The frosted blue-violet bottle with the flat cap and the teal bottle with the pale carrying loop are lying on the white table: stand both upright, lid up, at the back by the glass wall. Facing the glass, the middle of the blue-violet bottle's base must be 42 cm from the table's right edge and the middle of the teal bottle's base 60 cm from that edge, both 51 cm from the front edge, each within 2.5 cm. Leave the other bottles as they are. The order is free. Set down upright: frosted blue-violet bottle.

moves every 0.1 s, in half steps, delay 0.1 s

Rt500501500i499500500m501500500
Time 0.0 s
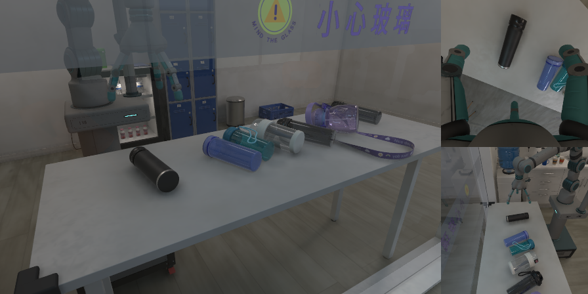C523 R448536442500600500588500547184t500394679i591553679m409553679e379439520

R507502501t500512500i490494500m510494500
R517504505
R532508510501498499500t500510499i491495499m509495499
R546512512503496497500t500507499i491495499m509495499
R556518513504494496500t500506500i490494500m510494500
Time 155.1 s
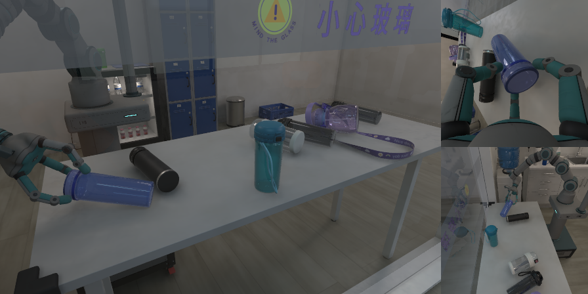C523 R406582399580560503440580498074t500462679i546526680m457526680e356466469

R527456500500500530500
R530458503500498530500
R531460501499498528500
R534460501499500528500
R536462502500500530500
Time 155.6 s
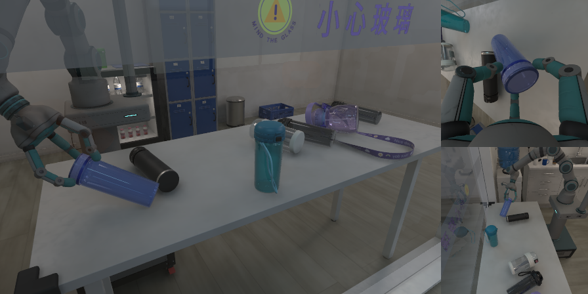C523 R413572399561579503421561497074t500462679i546526680m457526680e366454481

R538464502499500528500
R540468501499500528500
R541470502499500528500
R544472502499500528500
R545474500499500528500
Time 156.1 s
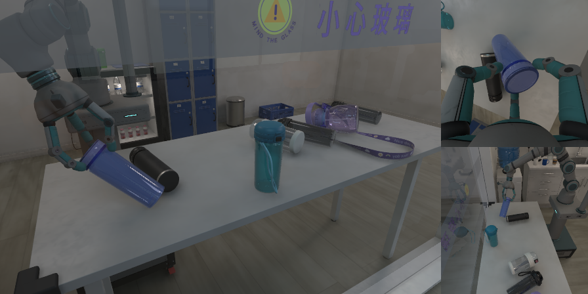C523 R423563400538593502408538497074t500462679i546526680m457525680e375449490

R544478502499500528500
R545480503499500528500
R547480502497500530500
R550484502497500530500
R550488502499500528500
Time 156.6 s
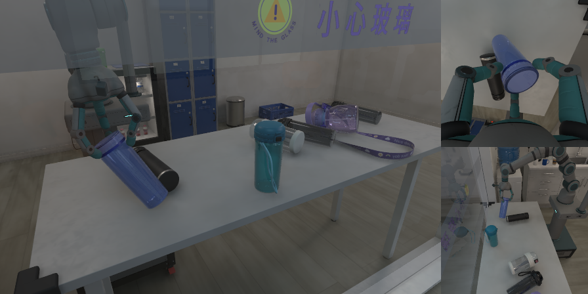C523 R435557400511599500401511497074t500462679i546526680m457525680e386451492

R550492502500500527500
R551494503500500527500
R550496502499498528500
R547498502497498527500
R543502503498500523500
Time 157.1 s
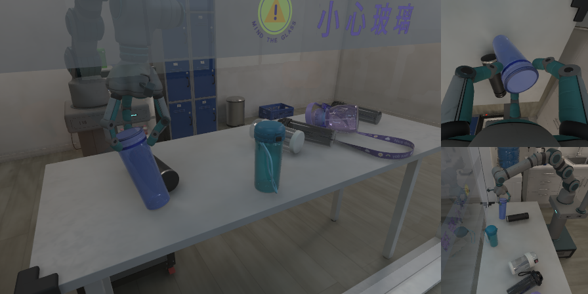C523 R448555400484599500401484496074t500462679i546526680m457525680e400461489

R538502502500500521500
R533502500501500517500
R524504500499500513500
R518502500499500510500t500497499
R513502501499500507500
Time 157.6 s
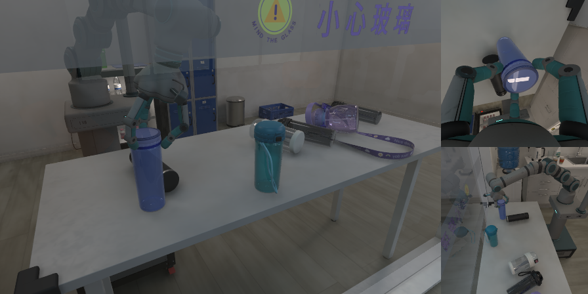C523 R456556401467595499406467497073t500463679i546525680m457525680e413474485

hold
Rt500501500
hold
hold
Rt500503501
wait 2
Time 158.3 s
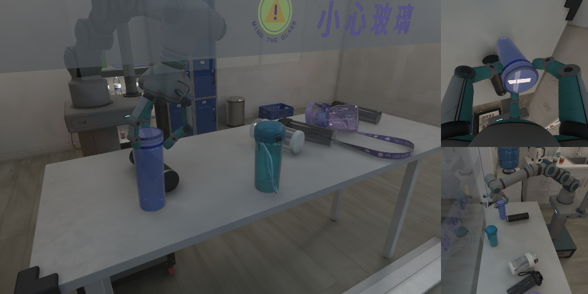C523 R457556401465594499406465497073t500463679i546525680m457525680e415477485

Rt500501499
hold
Rt500502498
hold
hold
R501500501
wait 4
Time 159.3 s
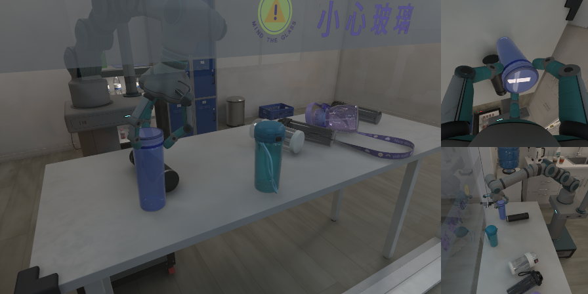C523 R457556401465594499406465497073t500464678i545526680m457525680e415477485

hold
R500496500500498500500
R499492499500496500500
R501490499501492499500
R504492496501488499500
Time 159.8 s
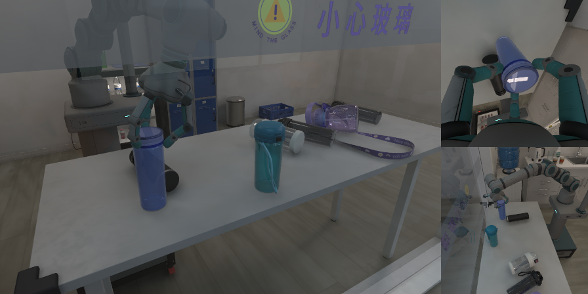C523 R457555401465594498406465494073t500464678i545526680m457525680e415477485

R504494496500484497500
R507496495500478497500
R510498495500474497500
R510500495500472500500
R511498494499468499500
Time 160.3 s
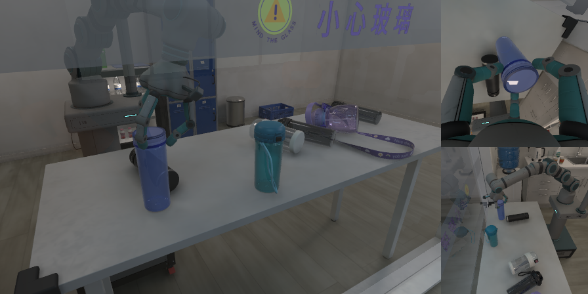C523 R459554399468595492409467475073t500464678i545526680m457525680e414474487

R514500496500466497500
R514498496500466497500
R515498498500464497500
R517498499500464497500
R520498499499466499500
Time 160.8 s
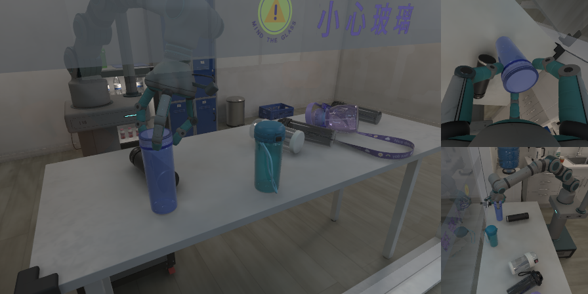C523 R463554398475595482421469447073t500464678i545526680m457525680e412469490

R521500500500466500500
R521500503500466500500
R521498503499466499500
R524496503500466497500
R526498504501468499500
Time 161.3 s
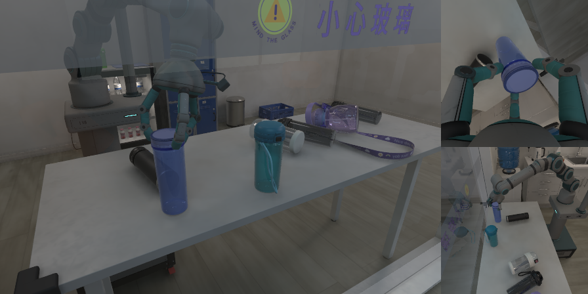C523 R470554398482595475443469424073t500464678i545526680m457525680e411466494

R527500506500468500500
R529498507500468500500
R529498507500468500500
R529500507499468499500
R530500508499468499500
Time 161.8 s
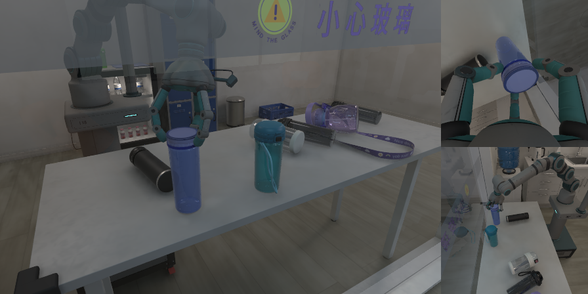C523 R478554399491595471470469410073t500464678i545526680m457525680e412465496

R530498511500470500500
R530498511500472500500
R529498510501476499500
R526498510501480499500
R522498509500484500500
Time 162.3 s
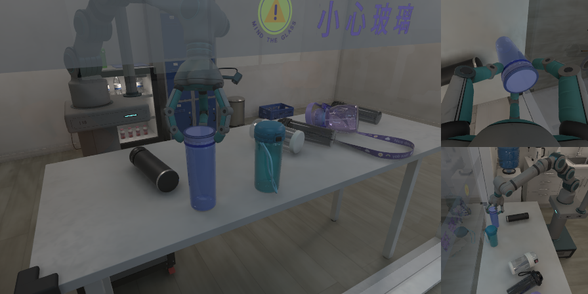C523 R486554402499595470495470405073t500464678i545526680m457525680e412464498

R520500507500488500500
R517500508
R513498506500498500500
R509498502
hold
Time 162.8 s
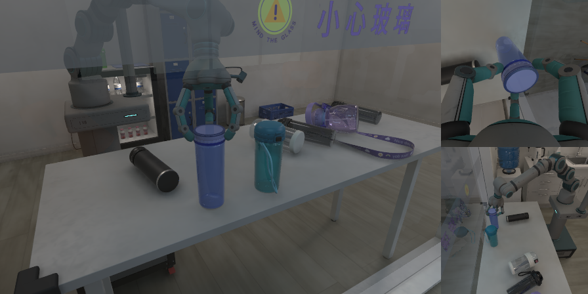C523 R491554404501595470502470405073t500464678i545526680m457525680e414465498

hold
hold
hold
R499502501499500499500
R499506501
R500506500
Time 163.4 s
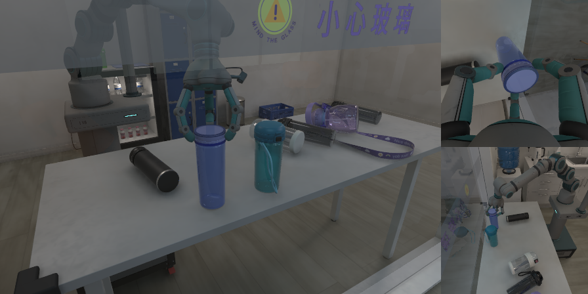C523 R491555404502595469502469405073t500464678i545526680m457525680e414465498

R500506500
R500502500499500499500
hold
R500502500
hold
hold
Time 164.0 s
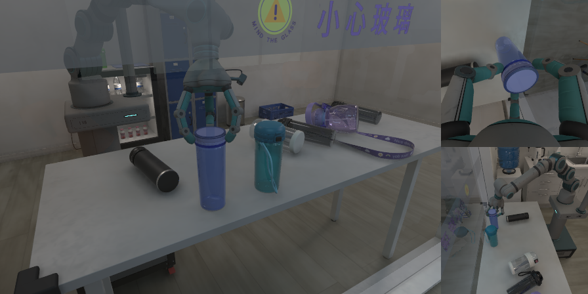C523 R492556404502595468502468405072t500464678i545526680m457525680e414465499

Rt500496501i503502500m497502500
Rt500494502i504503500m496502500
Rt500494502i504503500m496502500
Rt500499501i502501500m498501500
Rt500502500i499500500m500500499
Rt500503499
hold
Rm500499500
Ri500500499
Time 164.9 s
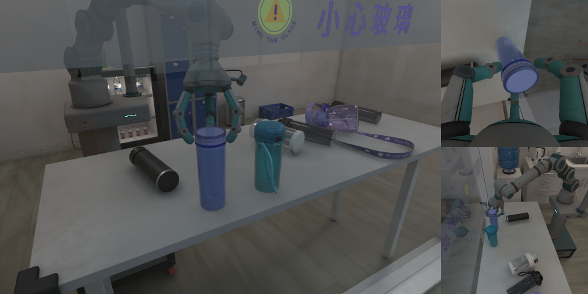C523 R492556404502595468502468405079t500461679i548528679m454526679e414465498

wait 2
Rt500493501i506503501m494504501
Rt500492502
Rt500492502i506503501m494504501
Rt500493500i506504500m494504500
Rt500494500i506504500m494504500
Rt500494500i506504500m494503500
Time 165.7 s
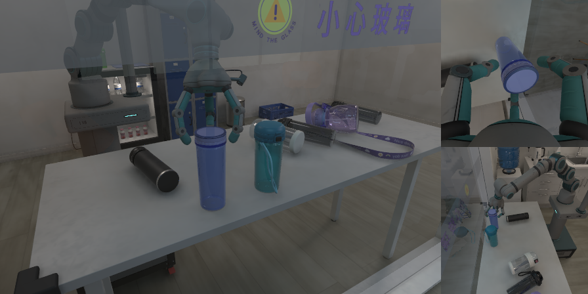C523 R492556404502595468502468405097t500451681i555532680m446531680e414465498

Rt500493500i506503500m494503500
Rt500494500i506503500m494503500
Rt500494500i506503500m494504500
Rt500494499i505503499m495503499
Rt500494499i504502499m495503499
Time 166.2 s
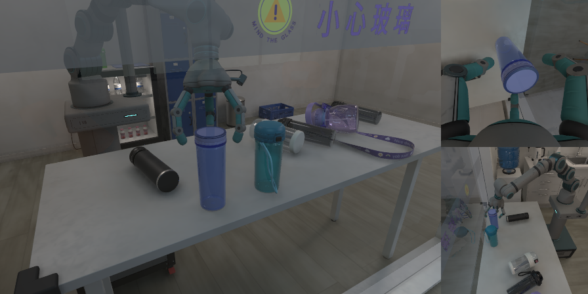C523 R492556404502595468502468405117t500441681i564537680m437536680e414465498

Rt500494499m496502499
R500498500t500493500
R500492500t500493500m498501500
R499482501t500495499
R499470501
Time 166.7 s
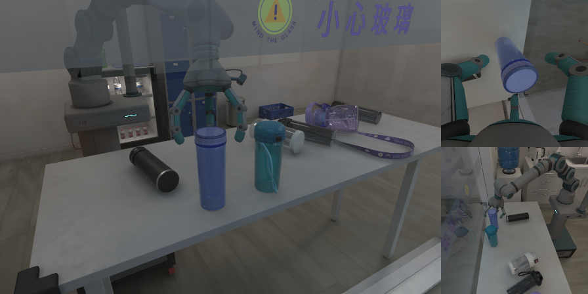C523 R492556404502595468502468405131t500430680i568539679m432539679e414465499

R497462503
R495450506
R489442512
R479438527
R468440539
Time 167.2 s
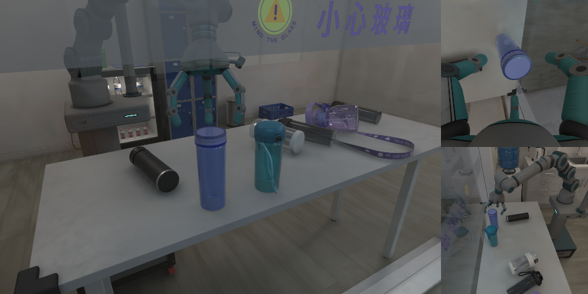C523 R490544406503595468502468405134t500428679i568539679m431540679e411461501

R457450550
R449466559
R449478559
R453488552
R460494542
